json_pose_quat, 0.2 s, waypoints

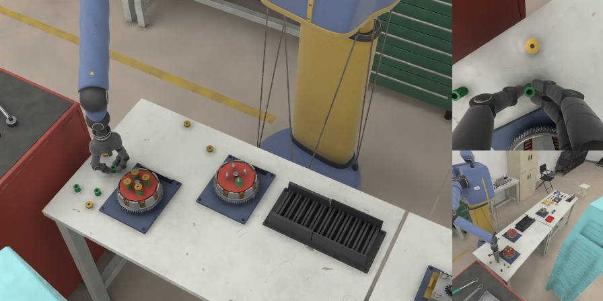R 846 -286 26, 0 0 -100, -92 39 0, 10, tips 0 -17 176, 15 16 178, -15 16 178. Base. Camera 1535 888 1749, -46 -41 -79, -65 76 -3
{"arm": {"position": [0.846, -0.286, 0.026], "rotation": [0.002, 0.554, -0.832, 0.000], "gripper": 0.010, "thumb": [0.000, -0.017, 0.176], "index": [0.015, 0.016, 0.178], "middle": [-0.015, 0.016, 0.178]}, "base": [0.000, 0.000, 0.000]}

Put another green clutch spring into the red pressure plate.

{"arm": {"position": [0.846, -0.285, 0.029], "gripper": 0.000, "thumb": [0.000, -0.009, 0.174], "index": [0.015, 0.010, 0.176], "middle": [-0.015, 0.010, 0.176]}}
